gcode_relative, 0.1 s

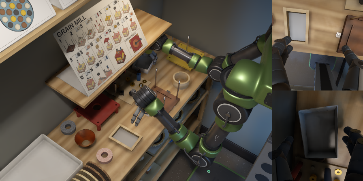R 740 -211 59, 20 -25 -95, -96 -26 -13, 118, tips 0 -68 146, 12 67 146, -12 67 146. L 477 179 141, 20 2 -98, 6 -100 0, 118, tips 0 68 146, 12 -67 146, -12 -67 146. Base. Camera -57 991 1427, 38 -53 -76, -81 -59 1

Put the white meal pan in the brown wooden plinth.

T1 G91 G1 X-0.1 Y-0.4 Z-6.0 A-0.2 B1.2 C-0.5 S118.3
